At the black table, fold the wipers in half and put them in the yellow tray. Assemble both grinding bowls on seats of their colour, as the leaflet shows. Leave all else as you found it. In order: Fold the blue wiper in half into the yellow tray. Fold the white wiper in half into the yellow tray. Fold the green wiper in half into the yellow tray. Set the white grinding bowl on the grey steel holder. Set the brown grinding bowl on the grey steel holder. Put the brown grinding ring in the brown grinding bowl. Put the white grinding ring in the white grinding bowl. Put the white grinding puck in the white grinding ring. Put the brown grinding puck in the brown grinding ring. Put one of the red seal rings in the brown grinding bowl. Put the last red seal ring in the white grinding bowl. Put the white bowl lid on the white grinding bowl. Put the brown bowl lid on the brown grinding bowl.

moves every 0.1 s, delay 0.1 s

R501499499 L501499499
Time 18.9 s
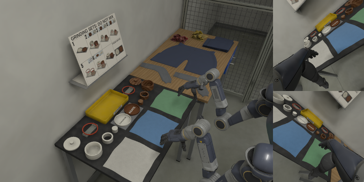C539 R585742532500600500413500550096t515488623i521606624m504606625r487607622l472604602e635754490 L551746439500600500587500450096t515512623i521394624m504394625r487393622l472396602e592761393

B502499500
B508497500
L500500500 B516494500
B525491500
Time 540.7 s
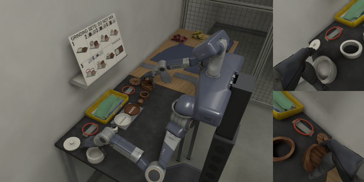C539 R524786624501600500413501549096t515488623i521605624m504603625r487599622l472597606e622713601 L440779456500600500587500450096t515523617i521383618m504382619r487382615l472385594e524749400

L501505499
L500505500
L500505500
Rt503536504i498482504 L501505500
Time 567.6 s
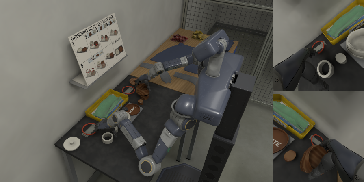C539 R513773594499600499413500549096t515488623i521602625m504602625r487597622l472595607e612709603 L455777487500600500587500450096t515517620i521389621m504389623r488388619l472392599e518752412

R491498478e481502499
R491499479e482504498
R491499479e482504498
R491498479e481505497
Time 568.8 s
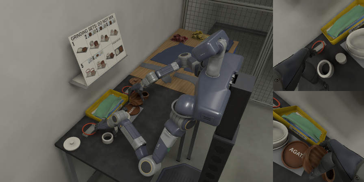C539 R500774567500600500413500549096t515488623i521602625m504602625r487597622l472595607e588713599 L455777487501600500587500450096t515517620i521389621m504389623r488388619l472392599e518752412

R490500481e480504491
R491502481e481504491
R492503483e482503491
R493503485e485503492
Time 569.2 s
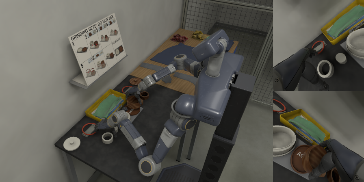C539 R495775559500600500413500549096t514488623i521602625m504602625r487597622l472595607e580715596 L455777487501600500587500450096t515517620i521389621m504389623r488388619l472392599e518752412

R495502490501501501500e489502494
R497501493
R500500496500500500500
hold
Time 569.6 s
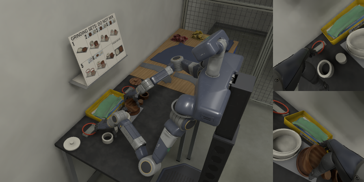C539 R492777554500600501413499550096t514488623i521602625m504602625r487597622l472595607e575716593 L455777487501600500587500450096t515517620i521389621m504389623r488388619l472392599e518752412

hold
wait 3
R501498501
hold
hold
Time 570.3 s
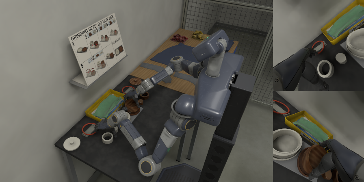C539 R492777554500600500413500549096t514488623i521602625m504602625r487597622l472595607e575716593 L455777487501600500587500450096t515517620i521389621m504389623r488388619l472392599e518752412

hold
R501498499
R501500499
R501501498
R501502498
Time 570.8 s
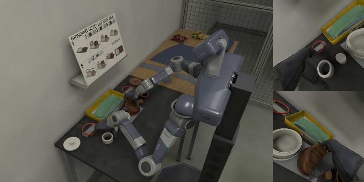C539 R492778554500600500413500550096t514488623i521602625m504602625r487597622l472595607e575716593 L455777487501600500587500450096t515517620i521389621m504389623r488388619l472392599e518752412

R501502499
R501501500
R501501500
R501501500
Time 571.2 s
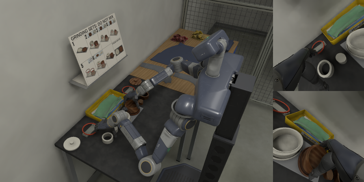C539 R492779554500600500413500550096t514488623i521602625m504602625r487597622l472595607e575717592 L455777487501600500587500450096t515517620i521389621m504389623r488388619l472392599e518752412

R501502500
R501502499
R501502499
R501501500t499538504i500483503m501482501r500496500
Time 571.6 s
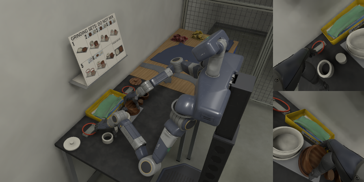C539 R492781554500600500413500550096t514488623i521602625m504602625r487597622l472595607e575718592 L455777487501600500587500450096t515517620i521389621m504389623r488388619l472392599e518752412

R502502500
R501503501
R501503501
R501497501
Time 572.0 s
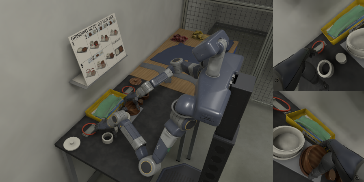C539 R492782553500600500413500549096t515487623i522601625m504601626r487597622l472595607e575719592 L455777487501600500587500450096t515517620i521389621m504389623r488388619l472392599e518752412

hold
R501496500i499483503r501495501
hold
hold
hold
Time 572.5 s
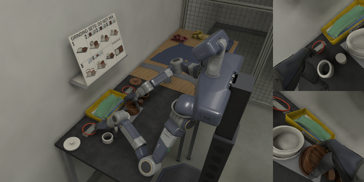C539 R492782554500600500413500550096t515487623i521602625m505602626r487596622l472595607e575719592 L455777487500600500587500450096t515517620i521389621m504389623r488388619l472392599e518752412

R501500501t499524504i499489502m500488500r501498500
R501501501t500506502i500497501m500497501r500499500
Rt500499500i500501500m500501500r500501500l500501500
Rt500498499i500503500m500503500r500503500l500502499
Rt499497498i500503499m500504499r500504500l500504498
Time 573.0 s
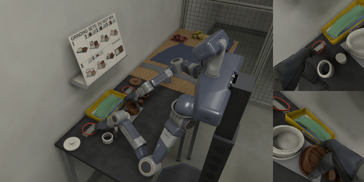C539 R492782554500600500413500550096t515485622i521603625m505602626r487597622l472595607e575720592 L455777487501600500587500450096t515517620i521389621m504389623r488388619l472392599e518752412

Rt500496497i500505498m500507497r500507500l500507497
R502495499i500508496m500506497r500512497l500510495
R502489499t501500500i500509495m500504498r500510497l500509495
R502484500i500505497m499502499
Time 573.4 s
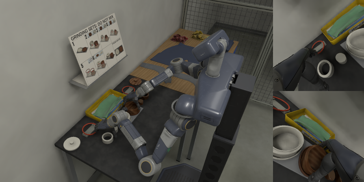C539 R492781554500600500413500549096t515481619i521606624m505609623r487606621l472600605e575719592 L455777487501600500587500450096t515517620i521389621m504389623r488388619l472392599e518752412

R503482502i500503498l500504497
R507483510e509491508
R512486518i500503498l500502498e516490511
R515491522e522493512
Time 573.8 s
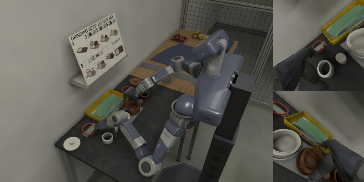C539 R493774556500600500413500550096t516483620i521607624m504611622r487611619l473604602e577716594 L455777487501600500587500450096t515517620i521389621m504389623r488388619l472392599e518752412

R516496522l499503498e523495511
R515498522e523497509
R514499522e523498508
R515500522e523497507
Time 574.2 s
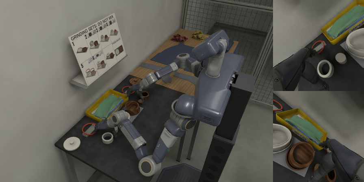C539 R499772566500600500413500549096t516483620i521607624m504611622r487611619l473604602e587713599 L455777487501600500587500450096t515517620i521389621m504389623r488388619l472392599e518752412

R515500522e523497506
R515499522e523496505
R515499522e522496504
R514500522e522496504
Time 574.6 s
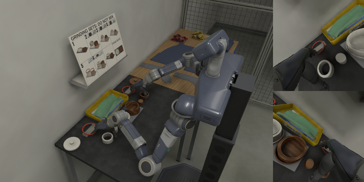C539 R506772576500600500413500549096t516483620i521607624m504611622r487611619l473604602e598712602 L455777487500600500587500450096t515517620i521389621m504389623r488388619l472392599e518752412

R514501521e521497503
R514503521e519499501
R513506520e518500500
R512508517e515502499
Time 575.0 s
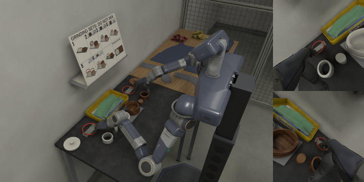C539 R511772586500600500413500549096t516483620i521607624m504611622r487611619l473604602e608711603 L455777487501600500587500450096t515517620i521389621m504389623r488388619l472392599e518752412

R510509515e513502499
R508508511e508502499
R506505507e506500500
R503502503
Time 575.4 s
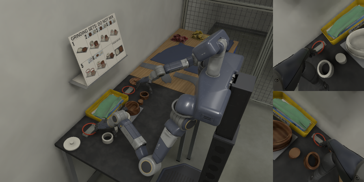C539 R516776593500600500413500549096t516483620i521607624m504611622r487611619l473605602e614711603 L455777487500600500587500450096t515517620i521389621m504389623r488388619l472392599e518752412

hold
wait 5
R500499499
hold
hold
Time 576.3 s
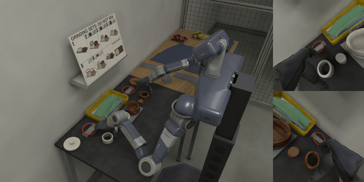C539 R516777593500600500413500549096t516483620i521607624m504611622r487611619l473605602e614711603 L455777487500600500587500450096t515517620i521389621m504389623r488388619l472392599e518752412

R501500499
hold
Lt500499500i501501501m501501500r500508502l500501501
Rl500503498 Lt500497501i502503502m501502501r500540498l501520507
Lt500495502i502505503m502504502r502566473l505554500
Lt500495502m502504502r502556454l507565471
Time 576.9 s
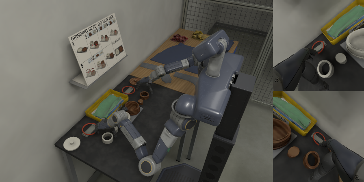C539 R516777593500600500413500550096t516483620i521607624m504611622r487611619l473606601e614711603 L455777487500600500587500450096t515515621i523391623m505390623r487418619l472406606e518752412

Rl499503498 Lt500497502r503526454l505542456
Lt500499501l502513464
hold
Lr500500497
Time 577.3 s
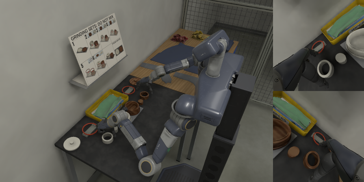C539 R516777593500600500413500550096t516483620i521607624m504611622r487611619l472609599e614711603 L455777487500600500587500450096t515512623i523394624m506393625r490460569l478461563e518752412

Lr500500498l501500498
Rt500501501i501503499m501500501r500492502
Rt500503502i502501500m502498502r500464499l501479508
Rt500504502i503499500m502496502r502436475l505446502
Rt500504502i502497501m502496502r503443449l507434473
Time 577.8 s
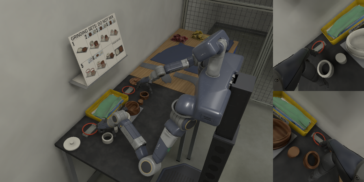C539 R516777593500600500413500550096t515484622i522608623m505610624r487584620l473595606e614711603 L455777487500600500587500450096t515512623i523394624m506393625r490460566l479461560e518752412

Rl505457455
Rl503487465
Rl501499487
Rr500500495l501500494
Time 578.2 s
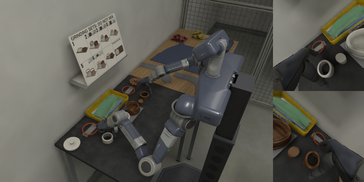C539 R516777593500600500413500550096t516488623i524606624m507607625r490540571l478539564e614711603 L455777487500600500587500450096t515512623i523394624m506393625r490460566l479461560e518752412

hold
Rr500501497
hold
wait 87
R501501500t499508501i500494501m500496500 L501501499t500497501i501503501m500504500
